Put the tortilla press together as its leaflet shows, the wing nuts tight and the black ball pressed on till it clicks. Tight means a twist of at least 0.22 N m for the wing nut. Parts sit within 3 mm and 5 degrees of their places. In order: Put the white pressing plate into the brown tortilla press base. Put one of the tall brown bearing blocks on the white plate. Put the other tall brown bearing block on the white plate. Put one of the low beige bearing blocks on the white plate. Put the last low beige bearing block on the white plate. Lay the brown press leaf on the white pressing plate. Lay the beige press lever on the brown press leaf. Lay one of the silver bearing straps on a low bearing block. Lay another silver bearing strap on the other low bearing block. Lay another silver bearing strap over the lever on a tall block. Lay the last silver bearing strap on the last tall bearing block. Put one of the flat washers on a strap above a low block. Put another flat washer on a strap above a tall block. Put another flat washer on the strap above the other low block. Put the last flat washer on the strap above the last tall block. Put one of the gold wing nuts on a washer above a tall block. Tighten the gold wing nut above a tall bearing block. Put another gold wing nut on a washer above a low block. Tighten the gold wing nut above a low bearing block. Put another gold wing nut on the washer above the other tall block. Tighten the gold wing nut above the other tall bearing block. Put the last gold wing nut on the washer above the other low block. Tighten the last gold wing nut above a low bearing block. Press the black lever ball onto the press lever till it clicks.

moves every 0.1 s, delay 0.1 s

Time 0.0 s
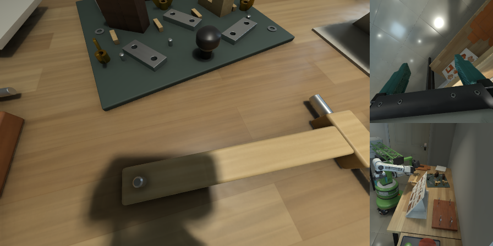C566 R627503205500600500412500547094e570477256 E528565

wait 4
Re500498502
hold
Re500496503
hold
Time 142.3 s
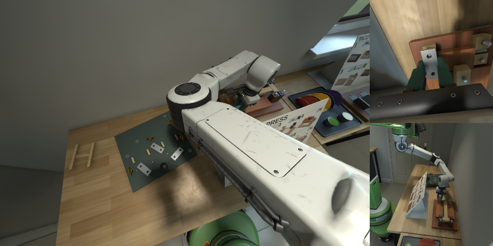C563 R568635339500600500470500595027e502561291 E483563

R500502500
R500503500
R500504500
R500504500
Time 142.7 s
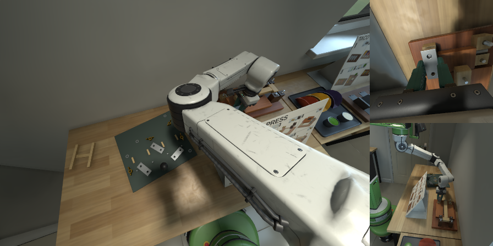C563 R568636339500600500470500595027e503561291 E483563

R500503500
R500503500
R500504500
R500504500
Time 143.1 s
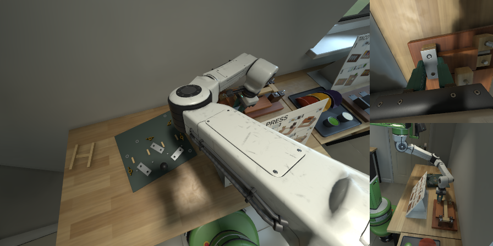C563 R568637339500600500469500595027e503562290 E483563

R500503500
R500503500
R500503499
R500502499
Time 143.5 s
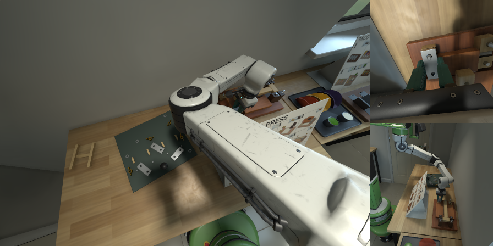C563 R568639339500600500470500595027e503563290 E483563

R500501500
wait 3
R500499499500500500510
R500499499500500500507
R500500500
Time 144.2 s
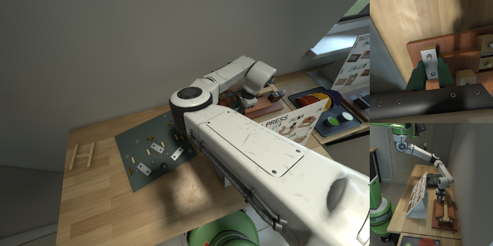C563 R568640339500600500470500595027e504563290 E483563

hold
hold
hold
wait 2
R500490500e498491503
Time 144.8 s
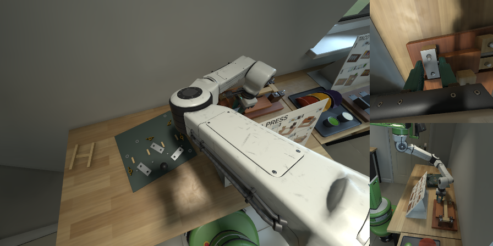C563 R568640339500600500470500595034e504563290 E483563

R498481499500499500503
R488477494500492500500
R476480488500484500500
R463488482500477500500
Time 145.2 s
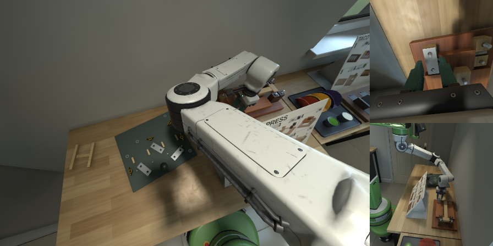C563 R566634338500600500465500594034e501560290 E483563

R455499478500472500500
R451505476499469500500e467506460
R451505476499468500500e469504458
R451505476500468500500
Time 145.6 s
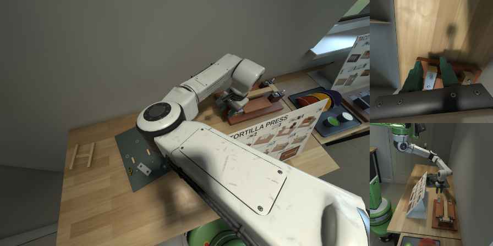C563 R548632329500600500432500574037e487561275 E483563

R451505476500469501500
R451505477499469501500
R451505477499469500500e482504454
R450505477500469500500e485503453
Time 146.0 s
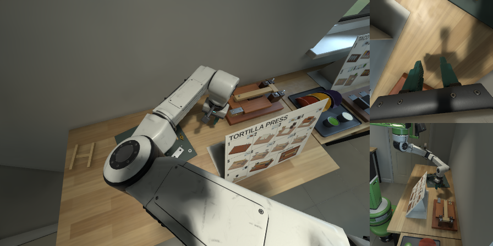C563 R528634320500600500407500536037e476564256 E483563

R451504477500469500500e488503454
R451505477500469500500
R450505478500468500500
R449504480499468500500
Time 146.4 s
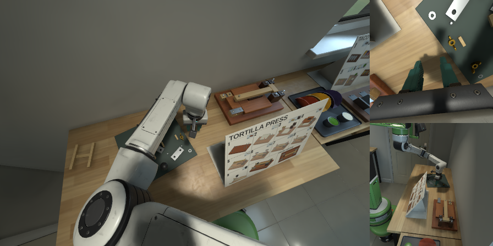C563 R507636310500600500400500490037e471566236 E483563

R449505481499469500500
R449505481500469501500e500501471
R449505481500469501500e500500474
R451504483500470500500e501501479
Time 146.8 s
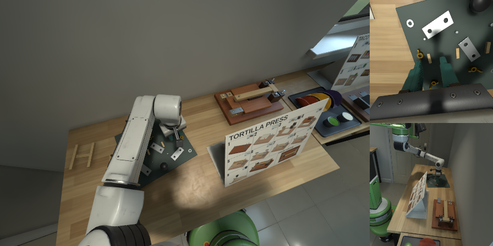C563 R485638301501600500415500447037e471568221 E483563

R454505485500472500500
R461505487500477501500
R471507490500482501500
R484509495500490500500
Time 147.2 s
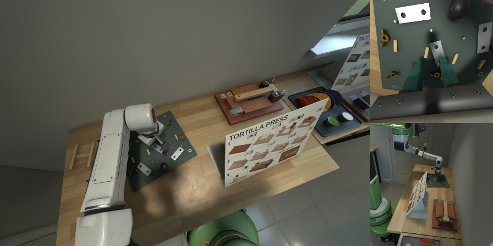C563 R466640295501600500443500418037e472569214 E483563

R495511498
R500507500
R500502500500500501500
hold
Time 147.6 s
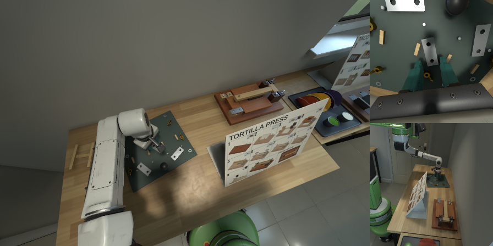C563 R462644293501600500451500413037e473571213 E483563

hold
R500506500
R500513500
R500516500
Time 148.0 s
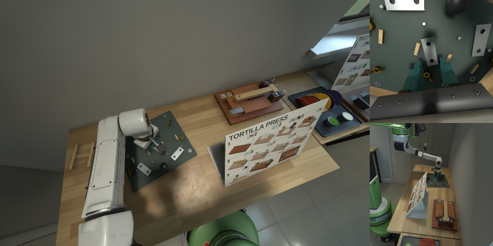C563 R462645294500600500451500413037e473571213 E483563

R500514500
R500511500
R500508500e501501501
R500505499e500499501
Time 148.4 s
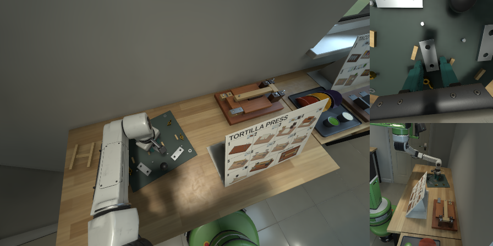C563 R462651294500600500451500413037e475574214 E483563

hold
hold
R500499500500500500486
hold
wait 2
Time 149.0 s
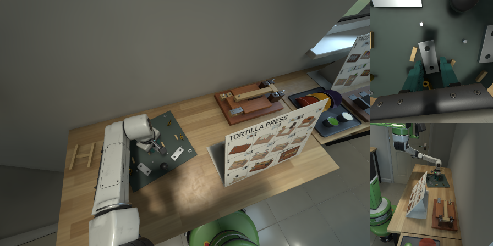C563 R462653293500600500451500413037e475574214 E483563

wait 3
R501500500500500500494
hold
hold
R500500500
hold
R500495500
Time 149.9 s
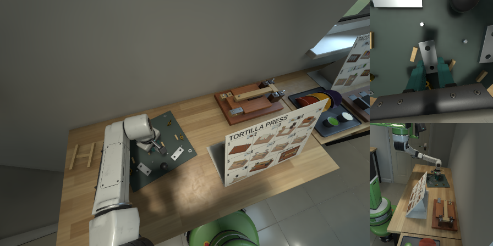C563 R462653294500600500451500413027e475574214 E483563

R500485500
R498473504
R496463510
R493466523
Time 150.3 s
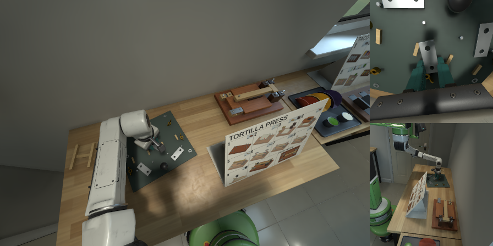C563 R461645295500600500451500413027e474572214 E483563

R489480538e492486536
R487494544e495489546
R488499540e499492542
R491499530
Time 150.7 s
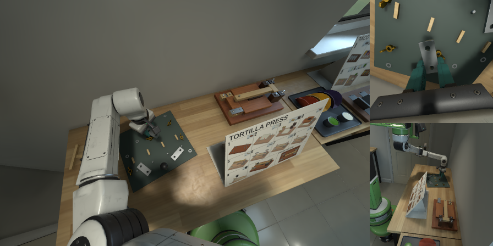C563 R457637310500600499451500413027e470566227 E483563

R494500520
R496500511
R498499505
hold
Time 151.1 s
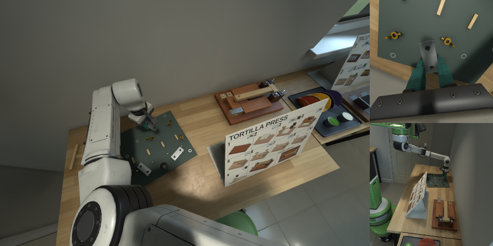C563 R454637317500600500451500413027e471564238 E483563

R500500500
hold
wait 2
B499498500
B498491500
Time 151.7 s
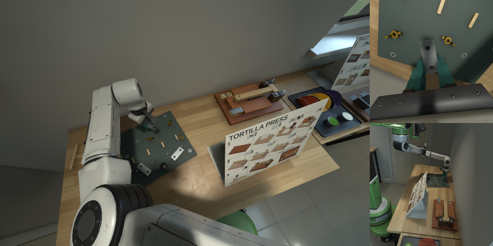C563 R454637317500600500451500413027e471564238 E483563

B496481500
B493471501
B491463501
B489456501
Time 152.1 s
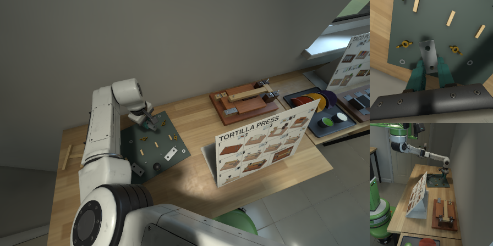C563 R454637317500600500451500413027e469564238 E483563

B488450501
B488446501
B487445501
B487446501
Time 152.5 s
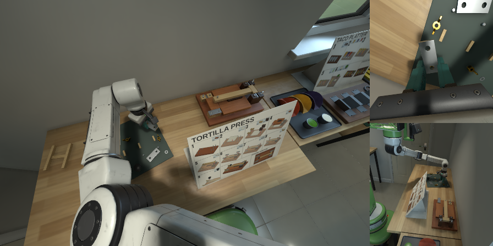C563 R454637317500600500451500413027e468564238 E483563

B488448501
B489452500
B490459500
B492467501
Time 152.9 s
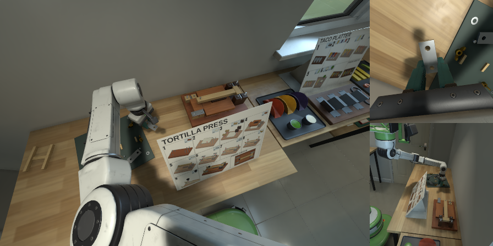C563 R454637317500600500451500413027e468564238 E483563

B494476501
B497487500
hold
hold
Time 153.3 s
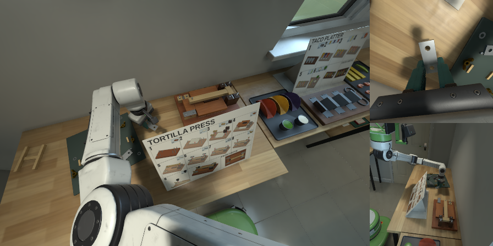C563 R454637318500600500451500413027e471564238 E483563

hold
hold
hold
R500491500 B500500500
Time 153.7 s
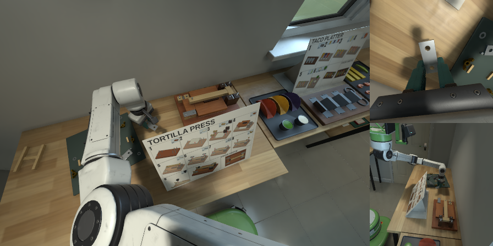C563 R454637317500600500451500413027e471564238 E483563

R502482502500500500490
R509478511
R518482522
R528489533
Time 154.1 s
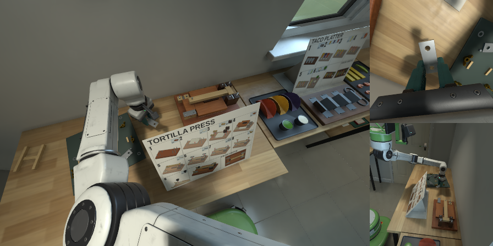C563 R457631321500600500451500413027e470562239 E483563

R533496538500498500500e509497536
R534500540500492500500e512498539
R534500541500485500500e516500539
R534499541501476500500e518500539
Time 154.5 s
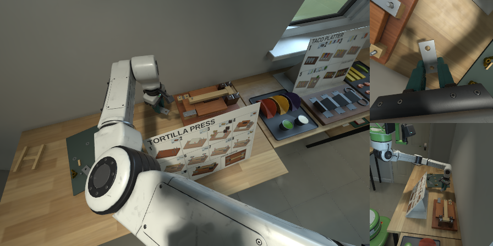C563 R470629336500600499458499409027e474560253 E483563

R534499540501469500500
R531499537500465501500
R529500534500465500500
R523502528501470500500
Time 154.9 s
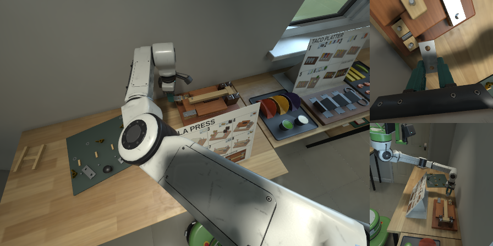C563 R484629353500600499502499400027e482561269 E483563

R517505520501477500500
R510508511500487500500
R504509504
R500506500
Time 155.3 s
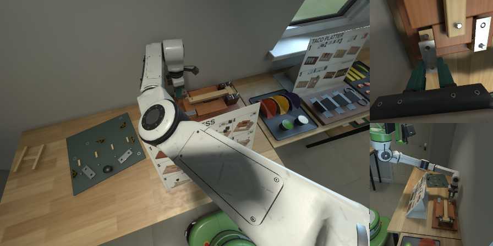C563 R490632360501600499529499404027e490562278 E483563

R500502500501500501500
hold
R500499500500500500500
hold
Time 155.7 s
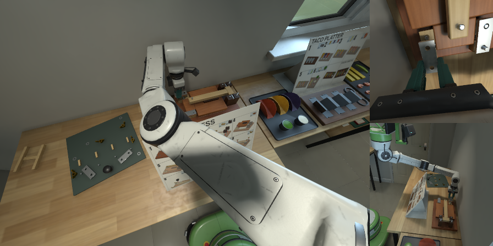C563 R490633360500600500530500404027e490562278 E483563

hold
hold
R504501501
R508503502
R510504502
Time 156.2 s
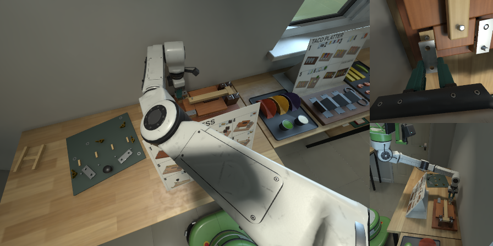C563 R491633361500600500530500404027e490562279 E483563

R507503502
R504501501
hold
hold
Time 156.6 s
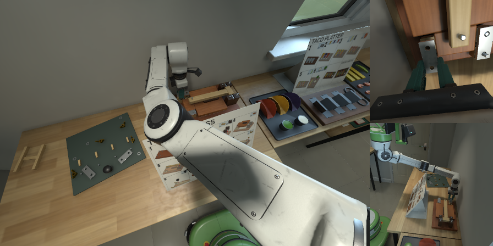C563 R493634361500600500530500404027e492563280 E483563

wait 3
R500501500
R500503500e499497500
R500504500
R500504499
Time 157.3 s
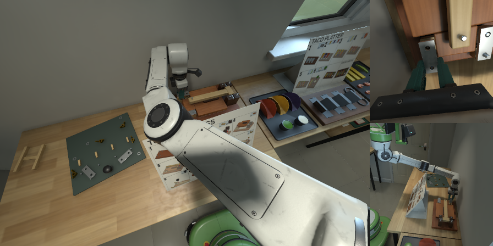C563 R493635361500600500530500404027e492563280 E483563

R500504499
R500504500
R500504500
R500504500
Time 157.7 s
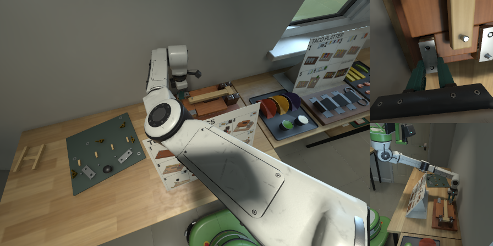C563 R493637361500600500530500404027e492563280 E483563

R500504500
R500504500
R500503500
hold
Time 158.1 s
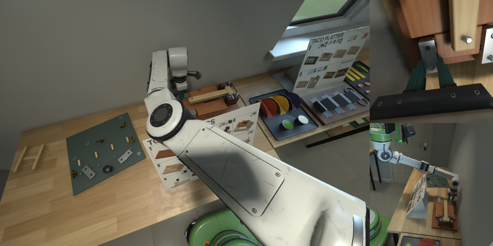C563 R493639361500600500530500404027e493564280 E483563

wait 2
R501500499500500500510
R501500499500500500507
R500499500
hold
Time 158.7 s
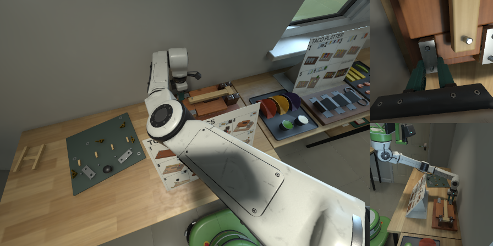C563 R493639361500600500530500404027e493564280 E483563

R500499500
hold
hold
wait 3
R500491500
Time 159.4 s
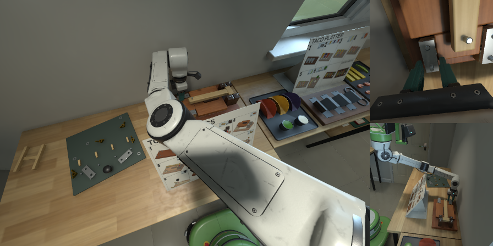C563 R493639361500600500530500404034e493564280 E483563

R499482498500501500506
R491477489500510500500
R483480479500520500500
R474489468500530500500
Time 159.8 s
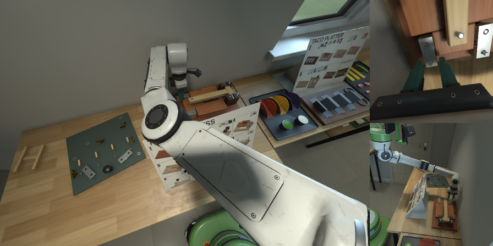C563 R492633360500600500524500403036e490563278 E483563

R469499461500537500500e473499462
R466505458500540500500
R465505458499540500500
R466506458499541500500
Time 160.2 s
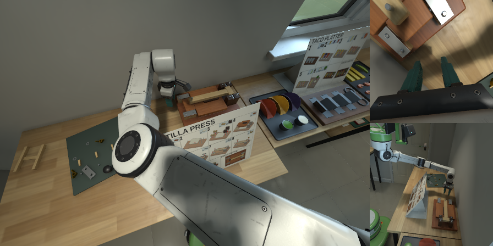C563 R480632345499600501475500403040e479562262 E483563

R466506458500541500500
R466506458500541499500e485496461
R465505458499541500500e487493464
R465505458499541500500e489494465
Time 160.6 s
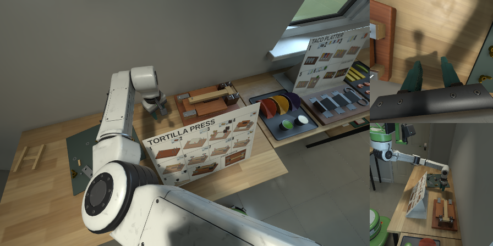C563 R465634327500600501425500434040e472562245 E483563

R466505458500540500500e492497464
R466505458500540500500e493495466
R466505458500541500500e495494468
R466506458500540500500e496495470
